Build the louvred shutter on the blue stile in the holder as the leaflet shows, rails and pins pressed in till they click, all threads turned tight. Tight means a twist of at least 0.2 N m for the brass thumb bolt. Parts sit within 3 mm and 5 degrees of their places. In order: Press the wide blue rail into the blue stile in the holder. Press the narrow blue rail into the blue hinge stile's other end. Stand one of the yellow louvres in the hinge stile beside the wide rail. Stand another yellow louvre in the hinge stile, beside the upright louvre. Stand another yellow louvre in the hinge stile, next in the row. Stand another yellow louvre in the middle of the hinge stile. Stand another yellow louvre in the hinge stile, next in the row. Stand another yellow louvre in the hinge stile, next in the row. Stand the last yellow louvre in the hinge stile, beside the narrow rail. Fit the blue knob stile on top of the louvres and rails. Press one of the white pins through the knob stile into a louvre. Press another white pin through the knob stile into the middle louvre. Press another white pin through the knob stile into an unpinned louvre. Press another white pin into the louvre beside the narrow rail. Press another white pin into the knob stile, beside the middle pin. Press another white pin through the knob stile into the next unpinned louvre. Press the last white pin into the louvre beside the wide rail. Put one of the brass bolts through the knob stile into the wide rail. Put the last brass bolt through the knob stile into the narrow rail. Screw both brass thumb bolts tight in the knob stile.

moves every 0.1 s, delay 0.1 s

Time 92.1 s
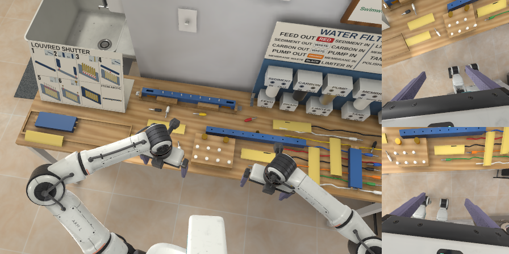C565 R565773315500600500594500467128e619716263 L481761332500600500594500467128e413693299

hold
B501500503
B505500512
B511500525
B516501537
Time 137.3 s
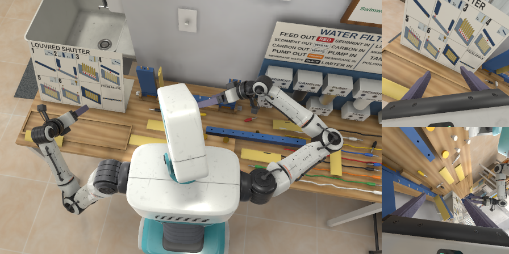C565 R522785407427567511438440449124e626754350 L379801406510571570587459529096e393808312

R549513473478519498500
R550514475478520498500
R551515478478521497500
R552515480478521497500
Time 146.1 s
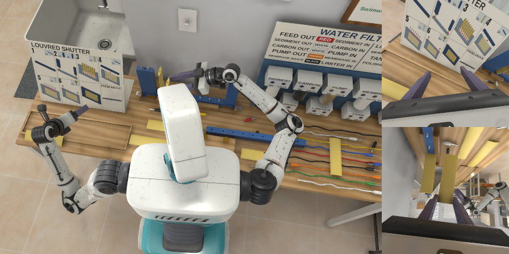C565 R478774431409541509490499401049e593770378 L379802406510571570587459529096e393808312

R506507535
R505505525
R503503514
R501501505
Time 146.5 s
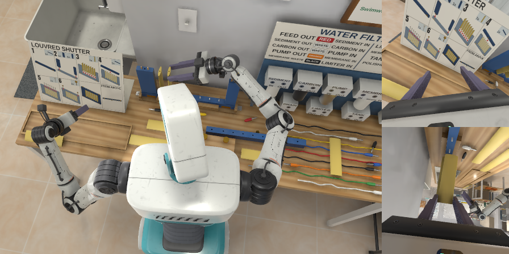C565 R480776442410541510489500401049e587769380 L379802406510571570587459529096e393808312

hold
hold
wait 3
R501501500
R503502501
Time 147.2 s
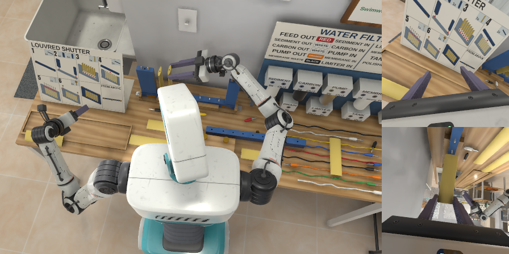C565 R480776443410542510489500401049e587769380 L379801406510571570587459529096e393809312

R503503501
R502504501
R501504500
R500504500
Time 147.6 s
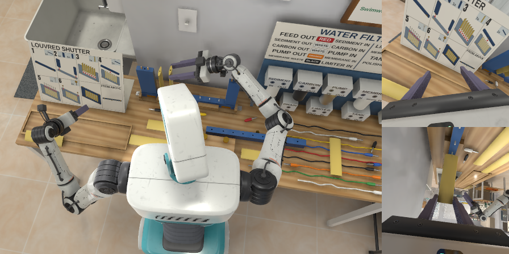C565 R481778443410542510489500401049e588770380 L379801406510571570587459529096e393809312

R500505500
R500506500
R500505500
R500504500
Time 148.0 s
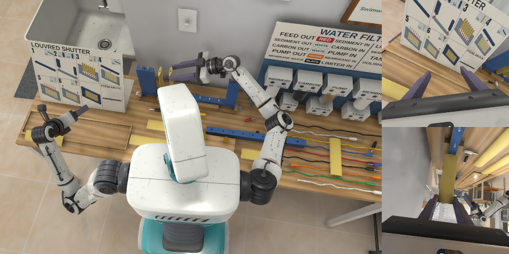C565 R481780443410542510489500401049e588771379 L379801406510571570587459529096e393809312

R500504500
R500502500501500500500
hold
hold
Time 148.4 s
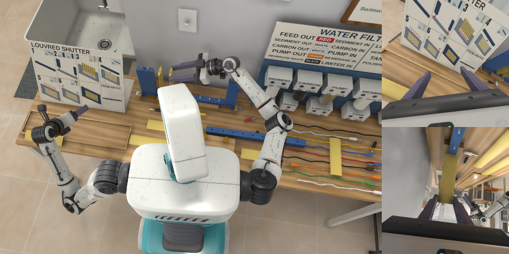C565 R481781443410541510489501401049e588772379 L379801406510571570587459529096e393808312

R500500501500500500521
hold
hold
hold
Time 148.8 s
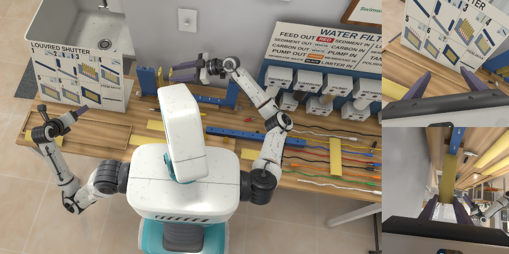C565 R481781443410541510489500401061e587772379 L379801406510571570587459529096e393808312

hold
hold
hold
hold
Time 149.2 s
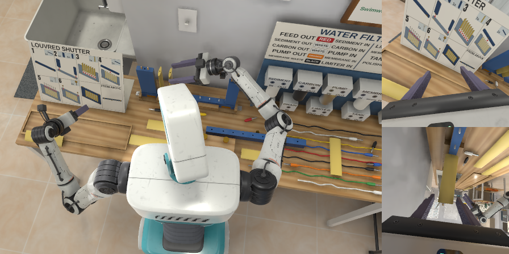C565 R481781443410541510489501401070e587772379 L379801406510571570587459529096e393808312

hold
R511492498 L488502496497492502466
R524484495500500499500 L475505491493484505500
R535481490500500496500 L466507488491478508500
R539485484499500492500 L461510486490474509500
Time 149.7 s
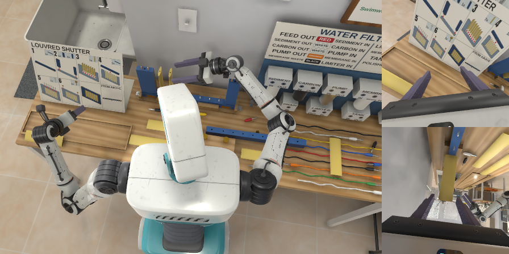C565 R488777442410543511489501401070e594769377 L372803403496576565583466545096e391807311

R543492478498500487500 L458513484491471510500
R546497473498499484500 L456515483492470512500
R548500471497499483500 L457517482493470513500
R549501471497499483500 L458519482495471513500
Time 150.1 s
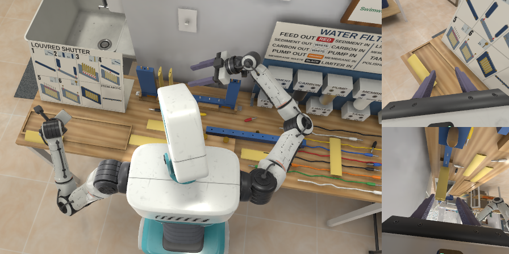C565 R507773432420560510489501401070e607760371 L354809396459580545559486580062e388804310

R549503471497499483500 L461520483496473513500
R549504471497499482500e522478481 L465520484497476513500
R549505471497499482500 L472517487498481511500
R549505471497500482500 L481513491499486508500
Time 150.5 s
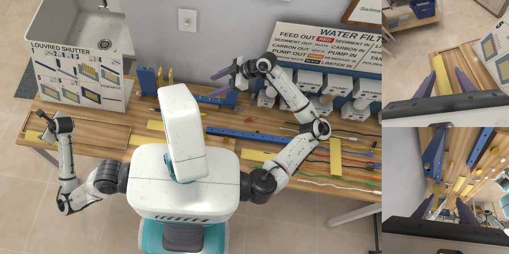C565 R529774420438578508489501401070e618751362 L338817389432571519525499597062e389805310

R550506471497500483500 L490507496500493505500
R551507471497499483500
R550508471497499482500 L500500499
R550509471497499482500
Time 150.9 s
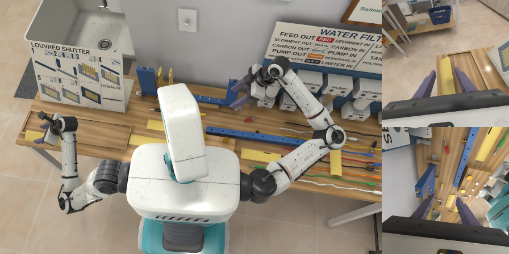C565 R550777407459591505489501401070e625747353 L334820387427567512516500599062e389805311

R550510471497499482500
R549510472497499483500
R546510474497500484500
R542510476497500485500
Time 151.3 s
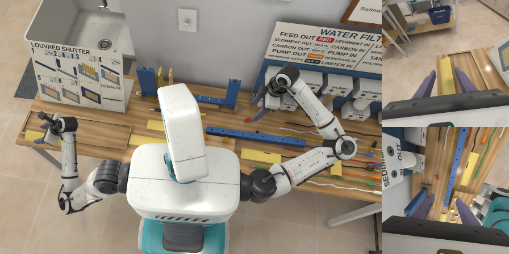C565 R572781396484599502490501400070e630745342 L334820387427567512517500599062e389805310

R533508481498499488500
R523506486498500491500
R513503493
hold
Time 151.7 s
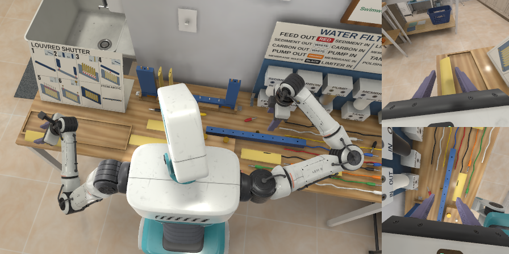C565 R585784388499600500490500401070e632745337 L334820387427567512517500599062e389805310

hold
hold
hold
L501511500
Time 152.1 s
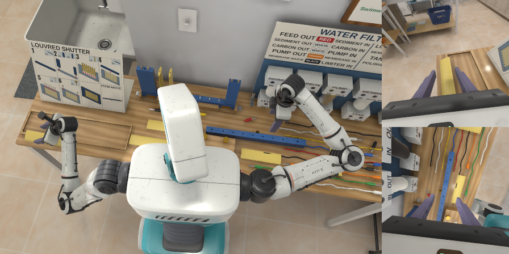C565 R585784388500600500490500401070e632745337 L334820387427567512517500599062e389805311

L502521500
L501522500
L500516499e504500494
L499510495
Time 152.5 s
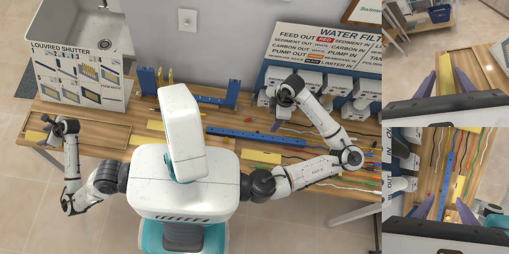C565 R585784388500600500490500401070e632745337 L334827387427567512517500599062e392807308

R500501499 L498503490
L498500487
R500500500 L498499487
L497500487
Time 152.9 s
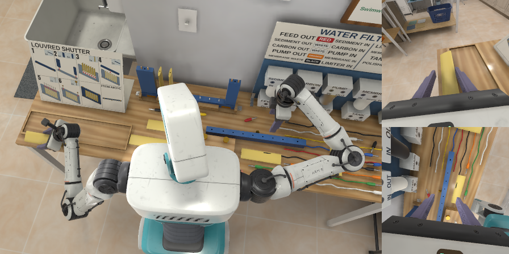C565 R585784388500600500490500401070e632745337 L334829383427567514518499598064e393807303

L497499483
L496499478
L496498474
R500499498 L498493476
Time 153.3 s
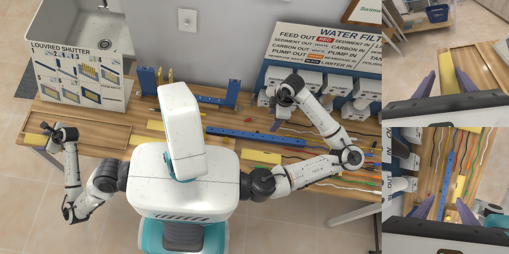C565 R585784389500600499490499401070e632745336 L333829383428567518520496598068e395807299

L502488477
R501499497501499500500 L512486476495495501500e498497497
L522486474e502499493
R502500497500500500500 L532494489e506503495
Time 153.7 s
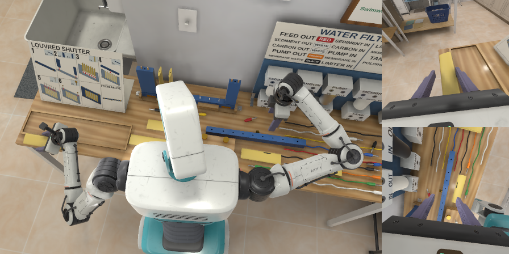C565 R585784389500600500491500400070e632745337 L336826376427567513516499599062e396806297

R500501501 L531502497e506505499
R501500499 L528501498
L523499497
R500500500 L513500498
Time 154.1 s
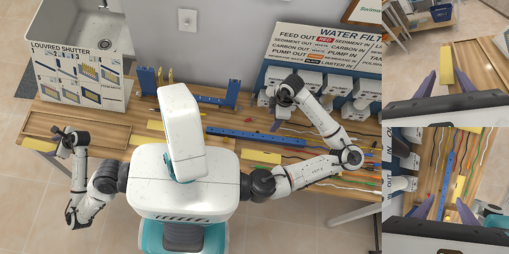C565 R585784388500600500491500400070e632745337 L349825375427567512516500599062e399808297

hold
R499500501 L499500499
L499500499
hold
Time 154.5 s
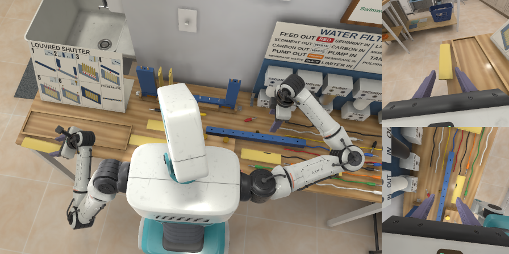C565 R585784388500600500491500400070e632745337 L350825374427567512516500599062e399809297

hold
hold
L499505500500504500500
L498510500500507500500
L499511500500505500500
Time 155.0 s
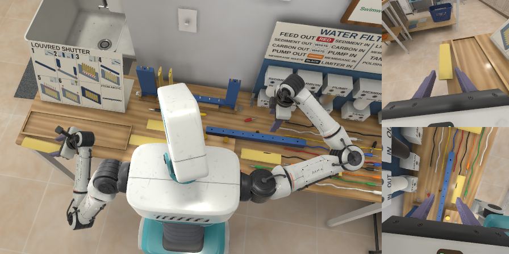C565 R585784388500600500491500400070e632745337 L350827374427567515520500598062e400808293

L500510500500502500500
L500506500
hold
L500500500
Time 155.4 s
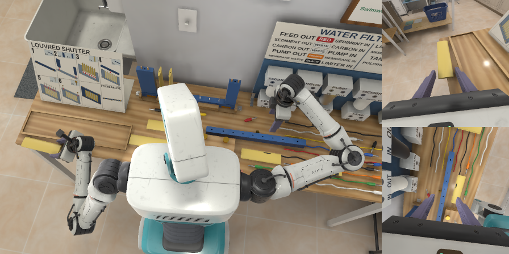C565 R585784388500600500491500400070e632745337 L350830374428567517523500597062e401807291

hold
L500500500500500500476
hold
hold
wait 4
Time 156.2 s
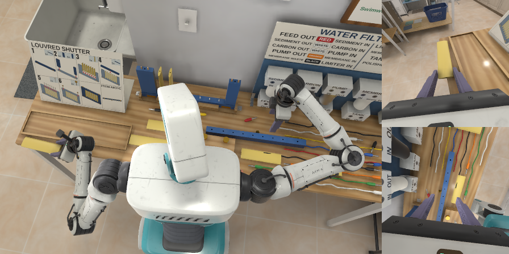C565 R585784388500600500491500400070e632745337 L350830374428567517523500597049e401807291

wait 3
L500487501
L502474502500501499500e489497509
L508472507500503497500e487497514
L516477513500505496500e489499519
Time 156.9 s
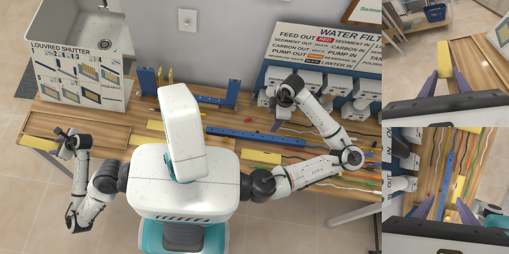C565 R585784388500600500491500400070e632745337 L352822376430569519525500597049e397807295

L526480521500508493500e490502527
L534482526500510490500e490503534
L532485523500509491500
L526488518500508493500e488496524
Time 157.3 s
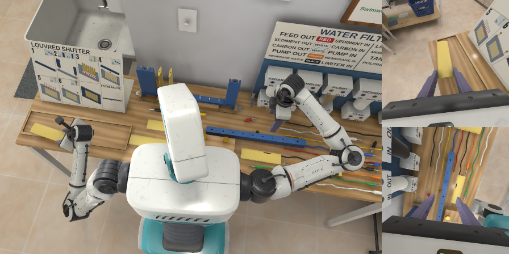C565 R585784388500600500491500400070e632745337 L364814385441576527537496593049e393807308

L524490516500507493500e466473512
L526489515500507492500e454458510
L536486517498510489500e455452519
L546482519497512486500e464454530
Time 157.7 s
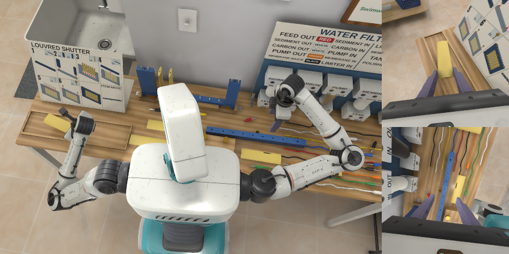C565 R585784388500600500491500400070e632745337 L379808394457584533549491587049e377792314

L551479518496513485500e471453534
L551479515496513485500e476449531
L547481509495510486500e481450526
L543482506495508487500e489458524
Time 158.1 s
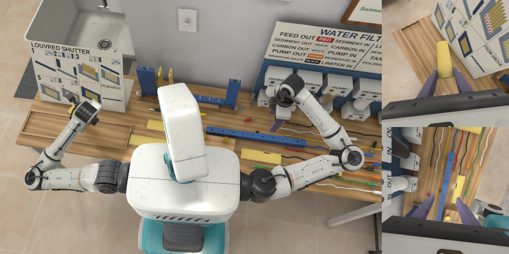C565 R585784388500600500491500400070e632745337 L397800399477592532559487579049e365770328

L540484504495508488500e494467520
L537486502495506489500e500482522
L534487500495505490500e508503528
L536486500494505490500e514514535
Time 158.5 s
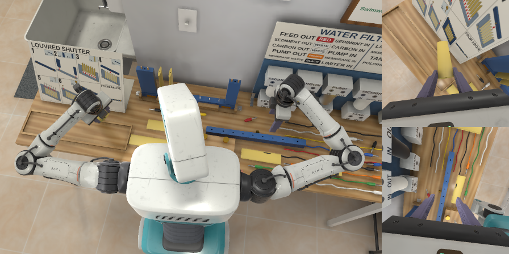C565 R585784388500600500491500400070e632745337 L413794399494596526564483575049e365763339

L544483497492505488500e519511542
L551481495489504487500e519499544
L554480494487502486500e520494542
L555480495487500485500e523496539
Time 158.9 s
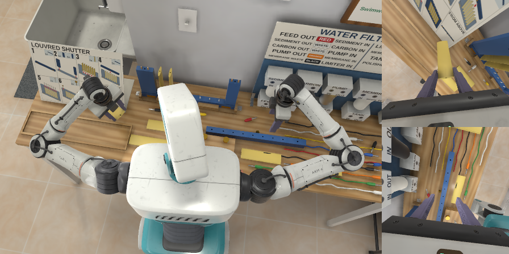C565 R585784388500600500491500400070e632745337 L434786398514598511565483574049e373764358

L556482497486497485500e527501537
L556484501485494485500
L555485507485491485500
L553487514485488485500
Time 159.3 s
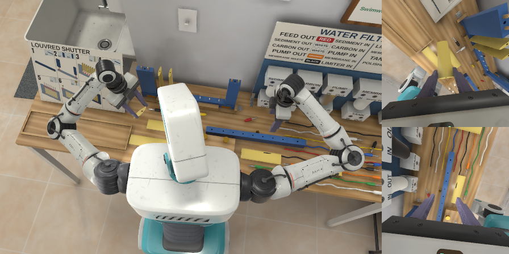C565 R585784388500600500491500400070e632745337 L458779398535593491555487582049e386765373

L550489522486486485500
L547492529488484486500
L543494536490483487500
L539496542491483488500
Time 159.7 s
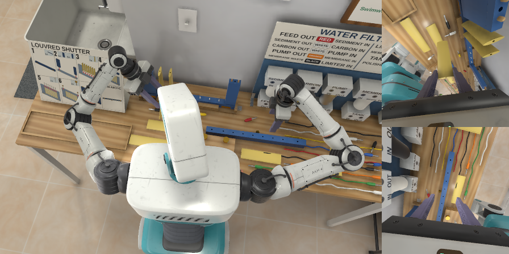C565 R585784388500600500491500400070e632745337 L478775410556581484533496594049e398767382

L531499547494485491500
L523502549496489494500
L515504547499493497500e520491512
L509506542e518488511
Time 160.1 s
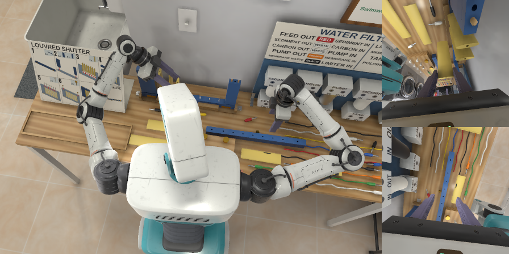C565 R585784388500600500491500400070e632745337 L489775430566574487518502598049e408766388

L505505533e514489508
L503504524
L500502513
L499501504
